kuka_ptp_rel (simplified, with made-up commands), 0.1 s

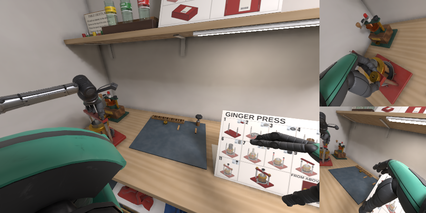R joints 65 65 -61 131 106 -29 -3, 375 1 272, -4 64 -77, 49 68 54, 96, tips 15 -12 123, 21 106 124, 4 106 125, -13 107 122, -28 104 102. L joints 78 137 -74 124 68 -74 70, 196 631 223, -2 -1 -100, -23 -97 1, 20, tips 17 -30 123, 24 -67 125, 6 -64 124, -10 -40 62, -21 -39 56. Torso joints 294. Base. Head 46 26. Camera 98 66 526, 59 64 -48, 71 -70 -5

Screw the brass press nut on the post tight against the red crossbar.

R: PTP_REL {A1 -0.08, A2 0.03, A3 -0.04, A4 0.02, A5 0.00, A6 0.06, A7 -0.08}
L: PTP_REL {A1 2.53, A2 1.31, A3 -1.46, A4 -1.70, A5 5.61, A6 4.13, A7 -14.94}
L: GRIP(5.4)
L: SET_thumb({thumb_x -0.5, thumb_y 1.3, thumb_z 0.5})
L: SET_index({index_x 0.1, index_y -1.3, index_z 0.1})
L: SET_ring({ring_x 0.1, ring_y -0.5, ring_z -1.2})
